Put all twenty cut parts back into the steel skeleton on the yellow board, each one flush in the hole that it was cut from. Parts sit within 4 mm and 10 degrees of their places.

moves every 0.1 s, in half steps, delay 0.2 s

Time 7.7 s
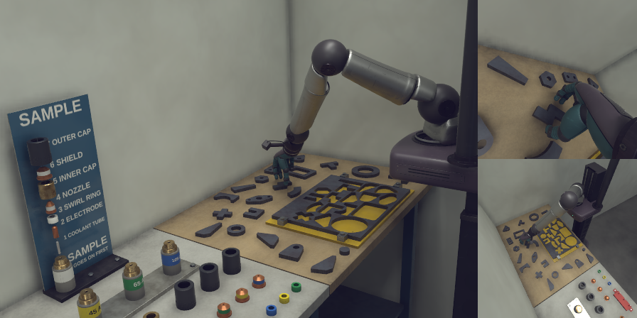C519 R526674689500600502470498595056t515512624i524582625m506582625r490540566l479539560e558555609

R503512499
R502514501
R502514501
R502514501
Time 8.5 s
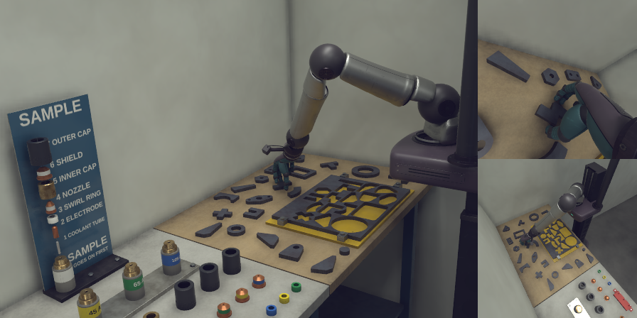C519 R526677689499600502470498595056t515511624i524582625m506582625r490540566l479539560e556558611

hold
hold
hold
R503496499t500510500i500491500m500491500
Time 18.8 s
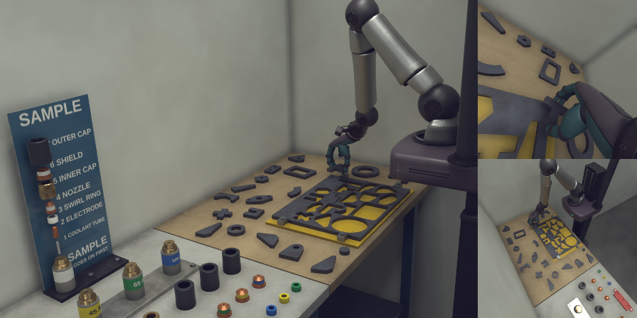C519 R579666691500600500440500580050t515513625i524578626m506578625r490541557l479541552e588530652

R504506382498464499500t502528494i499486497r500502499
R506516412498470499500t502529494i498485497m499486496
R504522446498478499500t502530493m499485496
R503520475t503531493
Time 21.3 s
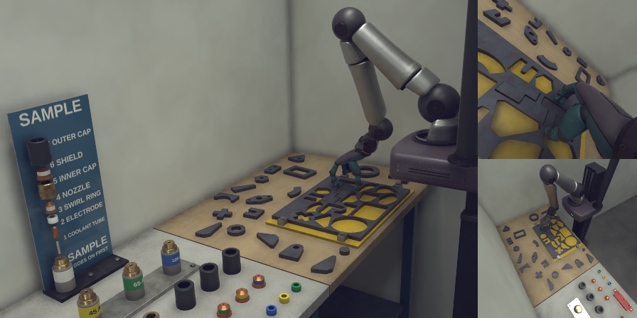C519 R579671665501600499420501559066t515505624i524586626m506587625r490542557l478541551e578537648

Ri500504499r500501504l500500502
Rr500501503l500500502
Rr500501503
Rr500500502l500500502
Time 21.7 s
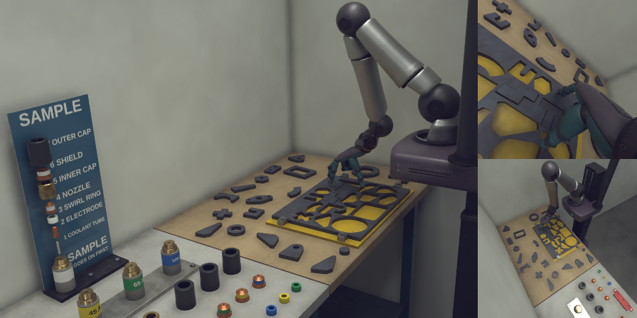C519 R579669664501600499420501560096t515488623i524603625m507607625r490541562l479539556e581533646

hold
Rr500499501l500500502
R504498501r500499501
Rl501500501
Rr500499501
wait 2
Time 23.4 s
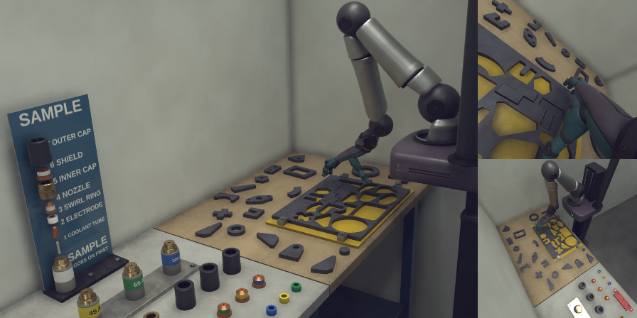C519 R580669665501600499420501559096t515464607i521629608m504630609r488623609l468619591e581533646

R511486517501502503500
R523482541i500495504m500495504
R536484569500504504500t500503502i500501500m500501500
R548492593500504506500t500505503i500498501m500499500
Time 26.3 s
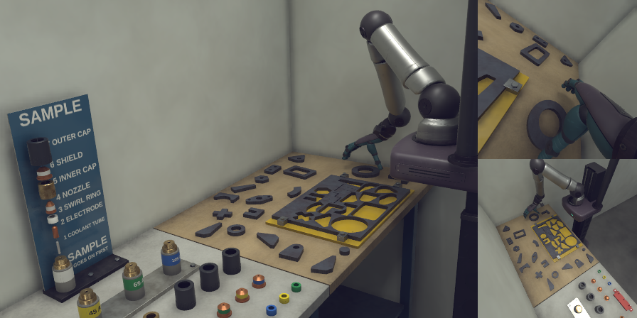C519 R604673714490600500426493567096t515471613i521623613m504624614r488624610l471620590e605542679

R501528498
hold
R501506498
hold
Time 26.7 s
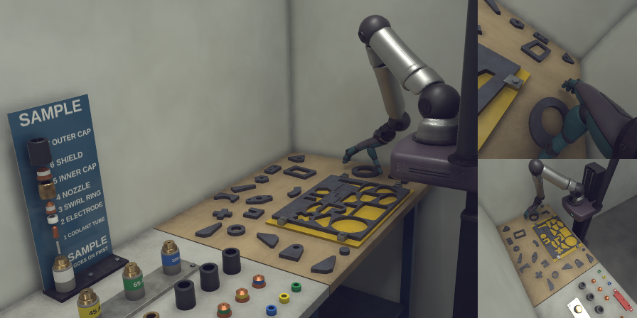C519 R604677714490600500426493567096t515471612i521623613m504624614r488624610l471620590e605546682

hold
Rt500505504i500489508m500488508r500488508l501489510
Rt500510506
Rt500509506i500487508m500487508r500488508l501489509
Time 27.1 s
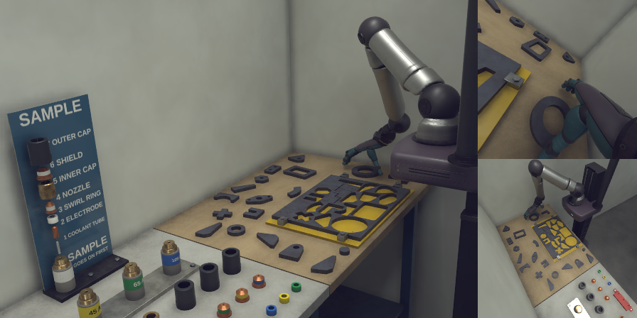C519 R604678714490600500426493567096t515471613i521622613m504623615r488624611l471619590e605547682

Rt500503503i500487507m500488505r500489505l500489507
Rt500493495i500488504m500488503r500489503l500488507
Rt500492494i500489502m500489501r500489502
Rt500494495i500490501m500487500r500486501
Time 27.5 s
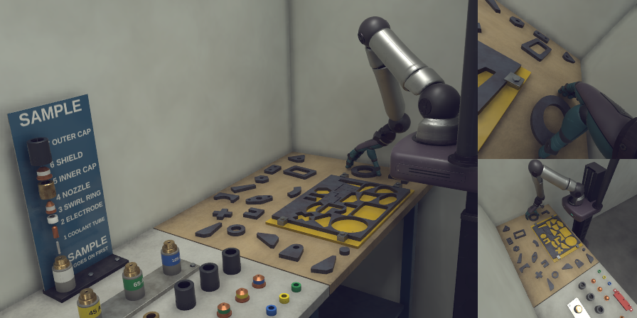C519 R604678714490600500426493567096t515477618i521606624m504606625r488607621l472603603e605547682

Rm500489500r500488500l500497502
Rt500499499i500494500m500495500r500496500l500496502
Ri500495500m500500501r500497500
Rt500504502i500498500m500499500r500497500l500496502
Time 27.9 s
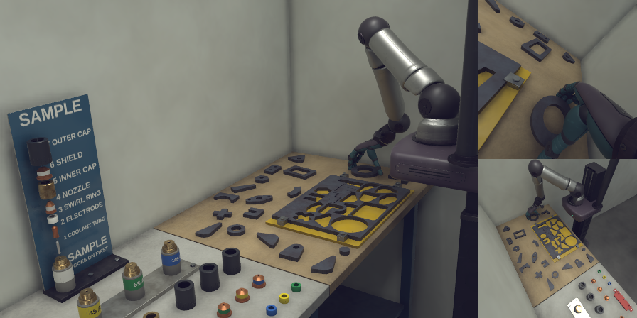C519 R604678714490600500426493567096t515470612i521594625m504593625r488591622l472595607e605547682

Rt500512506i500494501m500496500
Rt500519509i500489501m500493499
Rt500518508i500488501m500493500
Rt500517507i499488500m500492499r500499500l501500500
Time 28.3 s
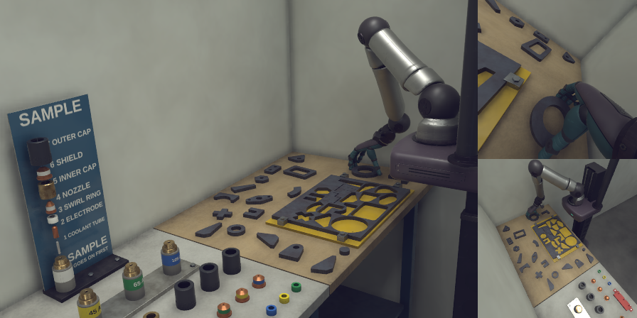C519 R604678714490600500426493567096t515475615i521591626m504592625r488589622l472590609e605547682

Rt500517506i499487500r500498500l500499500
Ri499485500m500490499r500496500
Rt498514504i500483500
Rt496513503i500482500m501488499
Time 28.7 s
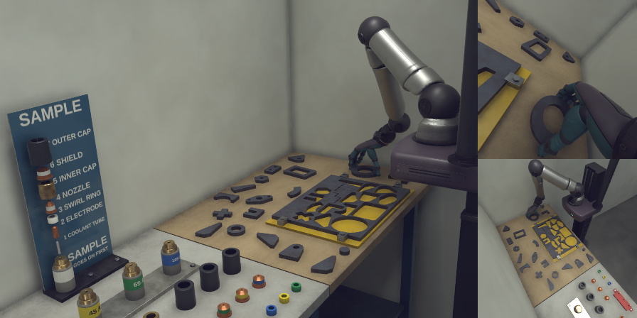C519 R604678714490600500426493567096t517479619i521592626m504593625r488589622l473589609e605547682

R501500498
Rt494512503
hold
R503498499
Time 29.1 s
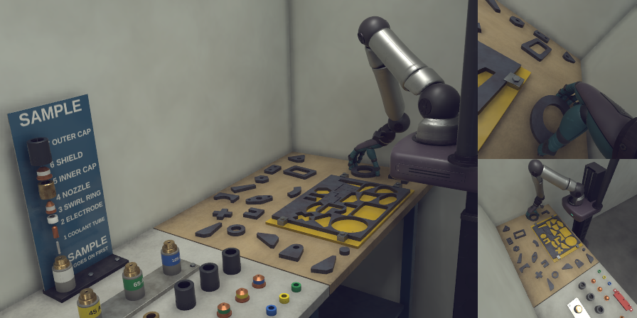C519 R604678714491600499426493567096t517480620i521592626m504593625r487589622l472588609e605547682

R503486499t495512503
R501472496502498501500
R499450491501490503500t495511502
R496436481501480503500
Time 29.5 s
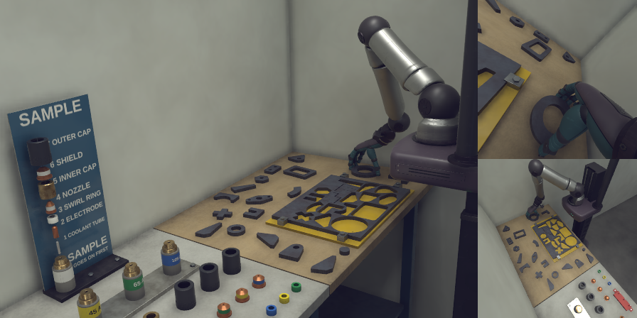C519 R604677714491600499426494567096t515480620i522592626m504593625r487589622l472588609e605547682

R493446461500468500500t502517504m500493500r500501500l500494500
R487460446500460500500t504522504m500500501r500501500l500504499
R482478435500456500500t503493500i500514500m499508501r500505500l500505499
R485490449499468502500t501498500
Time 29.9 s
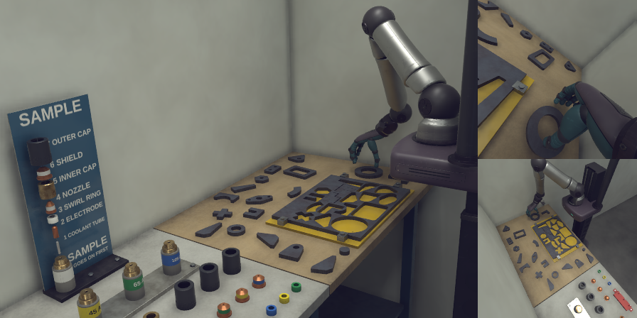C519 R603668710490600499419493558066t513496624i521575626m505580624r488586622l472585610e607539677

R494496472t500499499r500503500
Rt500508501i500503500
R501500496t501508502i500495500m500498500
Rt500503500i500501500m500501500
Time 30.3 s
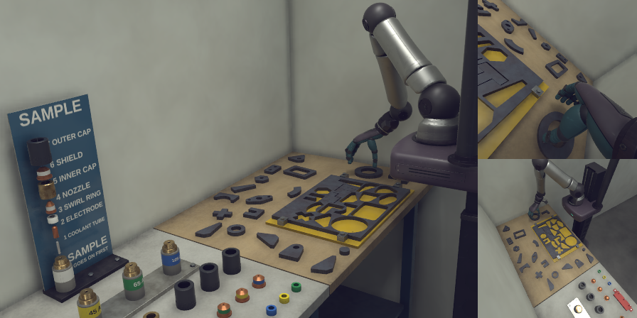C519 R601666703490599497410493543076t515498625i521588626m504588625r488590622l472591608e607536674

Rt500499499
R503498499t500496498
Rt500500499
R504498501500502500500t500494500i500509500m500509500r500509500l500507497
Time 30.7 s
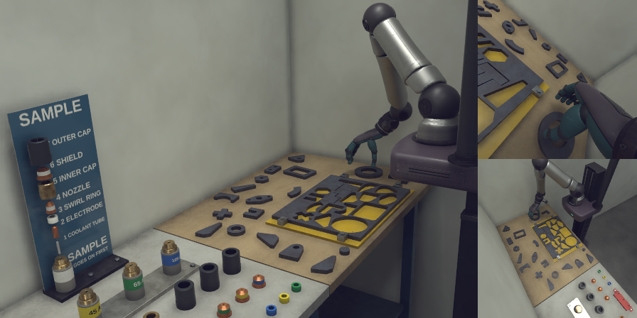C519 R601666702490599497410493543072t515503625i521589626m504589625r488590622l472591608e607536674

R511500515500512500500t500484498i500517498m500520498r500517499l500514493
R520502531500524500500t500476493i500526490m500529491r500530490l500523485
R529508543500540500500t501476489i500524487m500521491
R530516546500550500500t501484491m500512493
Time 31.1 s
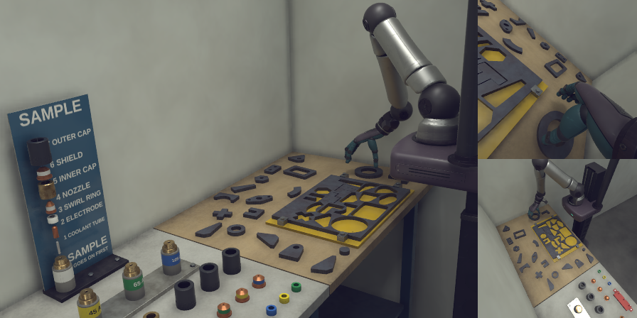C519 R602666704490599497411493546096t515490624i521602625m504604624r488603621l472601604e607536675

R523528535501548498500t500492495i500508495m500507496r500506496l499507494
R516534521501538498500t498497498
R510528508
R505514504502510501500
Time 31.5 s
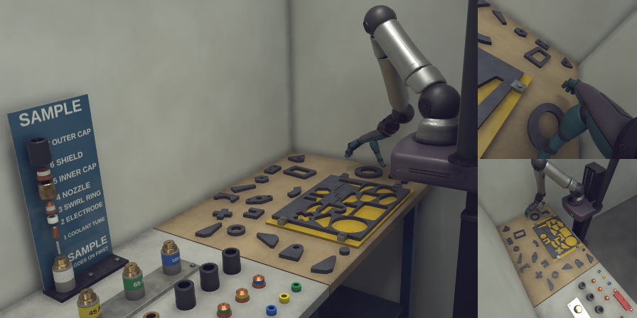C519 R606669710490599499425493565096t516471614i521622613m504621616r487622612l472617592e608538677

Rt501500499
hold
hold
R499514497
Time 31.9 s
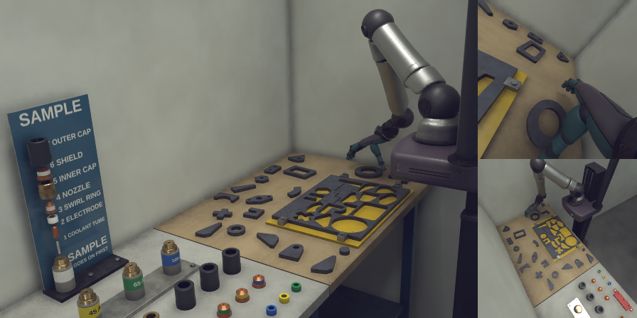C519 R607672712490599500431493572096t515470613i521623613m504624614r487624611l471620590e607542679

R499526497500498500500
R501532498
R503528499
hold
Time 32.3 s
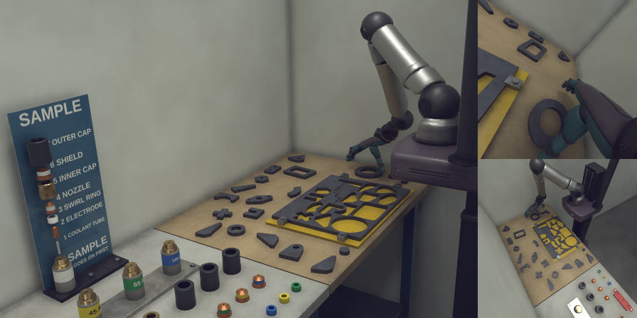C519 R606674712490599500431493572096t515470613i521623613m504624614r487624611l471620590e606543680

hold
R501500498
R501500498
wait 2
Rt500506504i500489508m500487508r500488508l501489510
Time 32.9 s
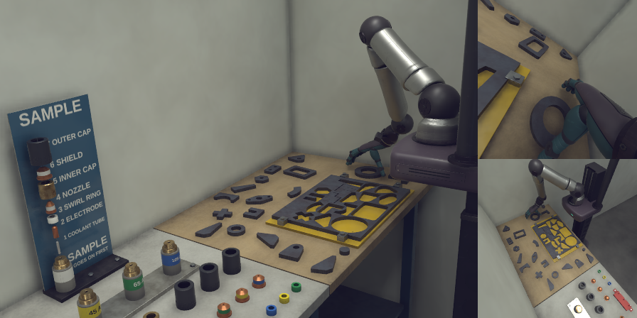C519 R606678712490599500431493572096t515470613i521623613m504624614r487624611l471620590e606547682

Rt500511507
Ri500487508m500487508r500488508l501489509
Rt500504503i500487507m500488505r500488505l500491506
Rt500494496i500488505m500489503r500488503l500488507
Ri500489502m500489501r500489501
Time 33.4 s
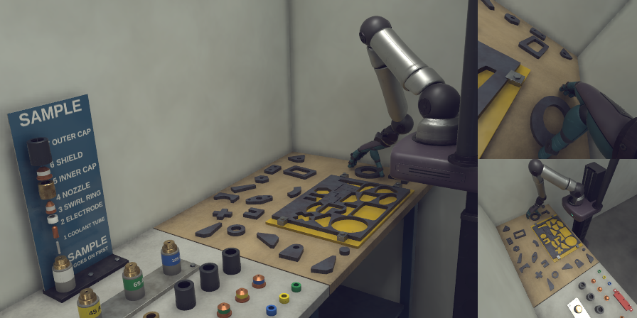C519 R607678712490599500431493572096t515476617i521612621m504611622r488612619l472609599e606547682

Rt500494495i500490501m500488500r500487500
Rt500500499m500499500r500495500l500498501
Rt500508504i500499501m500501500r500497500l500498501
Rt500516507i500495501m500499500
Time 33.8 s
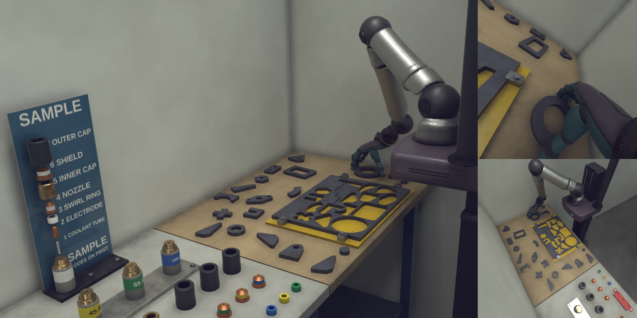C519 R606678712490599500431493572096t515471613i521597625m504597625r488597621l472597606e606547682

Rt500523508i500490501m500494500r500499500
Rt500518506i500491501m500495500
Ri499490501
Rt500515506i499488501m501495500
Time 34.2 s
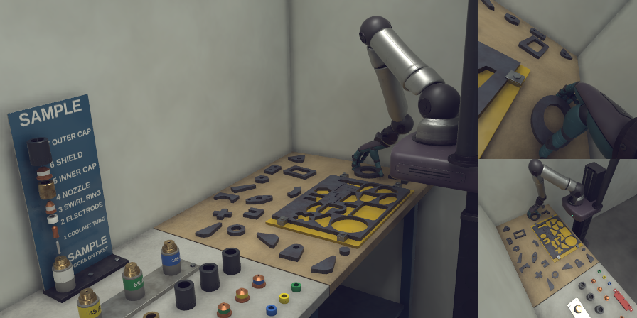C519 R607678712490599500431493572096t515478616i521594626m504596625r488594621l472595607e606547682

Ri499487501m501494500
hold
hold
hold
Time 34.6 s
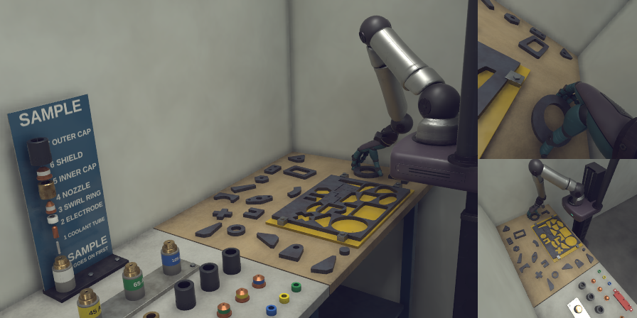C519 R606678712490600500431494572096t515480616i521595626m504596625r488594621l472595607e606547682

Rt501516505m500494500
Rt501519504i500480499m500487499r500494500l501494502
Rt500522504i499478499m500485499r500492500l501493502
Rt499521504r500496500
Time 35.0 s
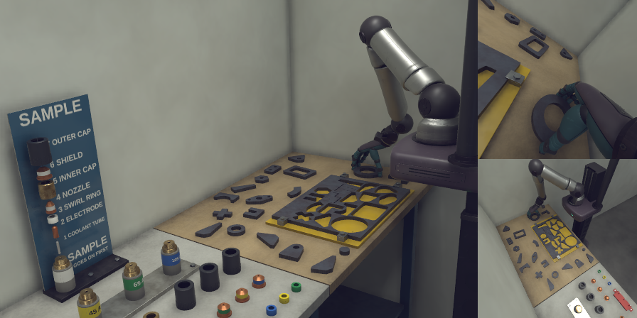C519 R607678712490600500431493572096t516483621i521596626m504597625r488594621l472595607e606547682

hold
R501500498502500501500t497521503r501496501
hold
Rt496520503i500477500
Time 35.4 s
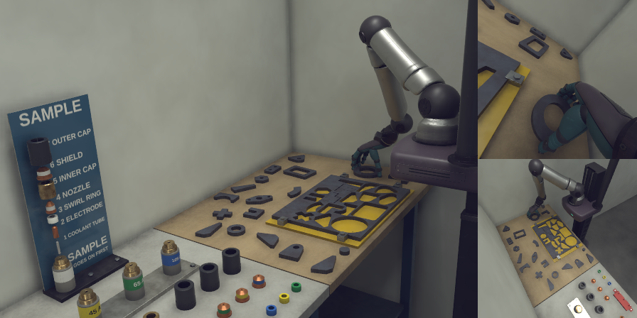C519 R607678712491600500431494572096t517483621i521595625m503596625r487592621l473588609e606547682

hold
R501492498t495519503r500497500
R501480498
R501466498501494503500
R501456496501486503500t495518503m501485500r501497500
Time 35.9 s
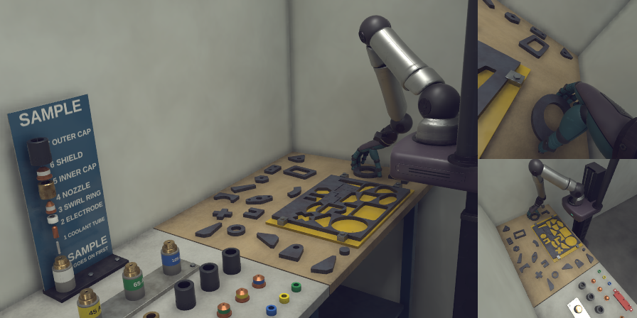C519 R607678712491600500431494572096t517484621i521595625m504596625r488592622l473588609e605546682

R499454491501474503500
R498460482501462503500t502526503i500494500r500497500l499496501
R492464476500454500500t503504500i500515500m500507500r499500500l500501500
R491472467500452500500
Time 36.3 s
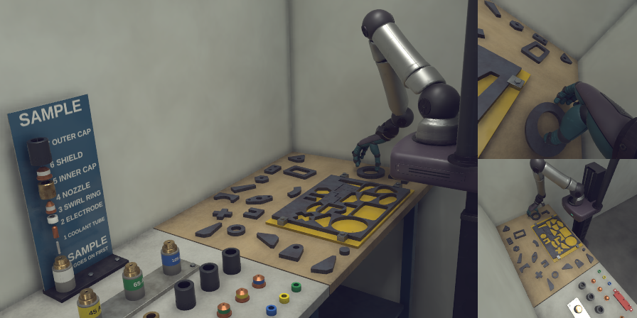C519 R606673712491600500427494568067t512498624i521576625m504583625r488590622l473588609e607541679

R492482471500466500500
Rr500501500l500502500
Rt500499500
Rl500502499
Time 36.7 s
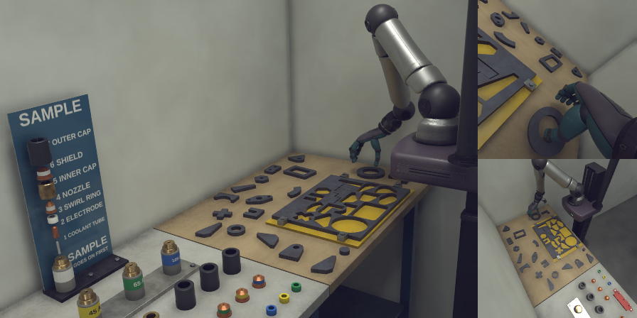C519 R605667707491600498412493548067t515506625i521587625m504588625r487589622l473589609e609537676

Rt500499500i500502500m500502500r500501500l500503499
R506500502500508500500t500487499i500513500m500514500r500511500l499513494
R511502511500520500500t500478495i500525494m500521497r501519497l499520490
R518504515500536500500t501473491i500528488m500526491r501528490l498526482
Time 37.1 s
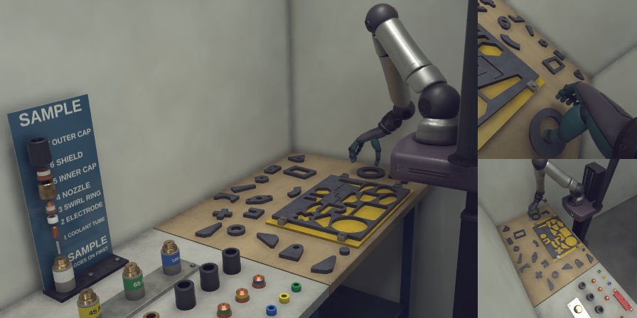C519 R605667706491600497410493544071t515504624i521589625m504589625r487590622l473589609e609537676

R519508518500552500500t501478490
R518512515500560500500t498487493i500511493m500513493
R514518514500562500500t499495496m500507496r499506496
R512522509500554500500
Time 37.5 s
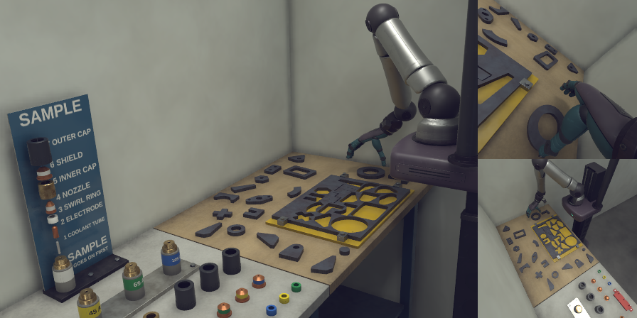C519 R607667709490600499419493559096t516476617i521618616m504616618r488618614l472614595e610537676

R507526503500542500500
R504520500500528500500r500501500
hold
hold
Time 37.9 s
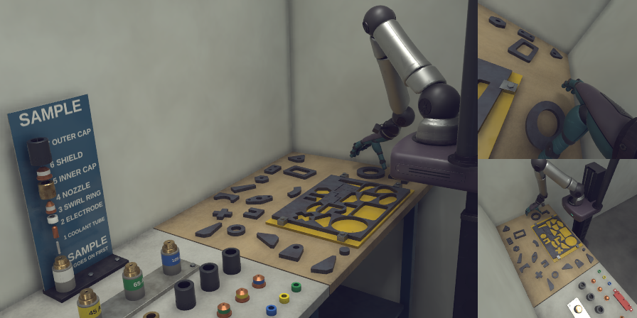C519 R609671711490599501443493582096t515471613i521623613m504623614r487623610l471617593e607539677

hold
hold
R500514500503496499500
R500528500503494499500
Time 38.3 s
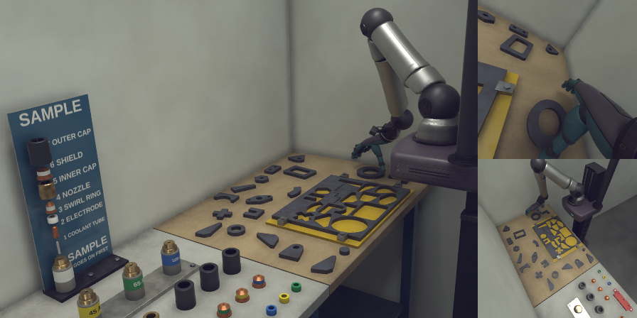C519 R609672711490599502448493585096t515471613i521623613m504623614r487624611l471617593e605540677

R500534500
R501528498
R501516498
hold
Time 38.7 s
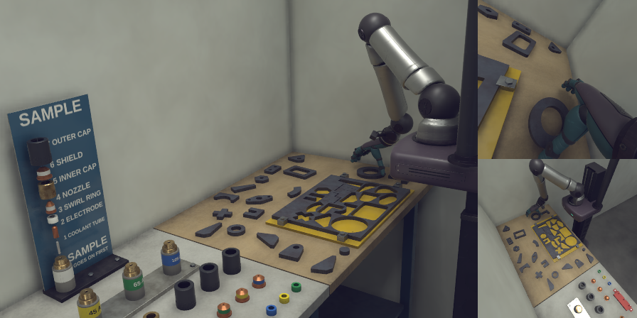C519 R609677711491600503446493584096t515471613i521623613m504623614r487624611l471617593e604544680

hold
hold
Rt501507504i500488508m500489508r500488508l501488509
Rt501511507
Rt500511507i500487509m500488508r500487508l500489508
